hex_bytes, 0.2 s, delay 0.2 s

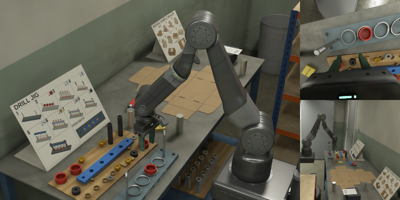R -14 1055 1364, 0 100 -1, -59 -1 -81, 54. Base. Camera 1147, 0 53 85, 100 0 0

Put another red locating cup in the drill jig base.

7436DF8748028017306DD800800800
